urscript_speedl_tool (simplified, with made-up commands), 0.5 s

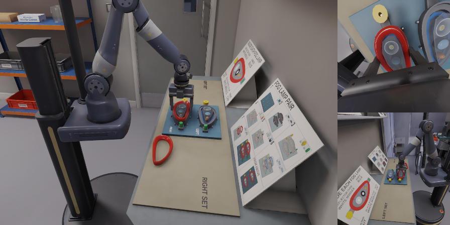R 58 563 961, 2 100 1, 98 -2 -21, 82. Base. Camera 625, 0 52 85, 100 1 0

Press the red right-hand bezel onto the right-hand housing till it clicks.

speedl(in_tool([0.000, -0.001, 0.009, 0.00, 0.00, 0.02]), a=5)
rq_move(33)
set_base([0.000, 0.000, 0.000])
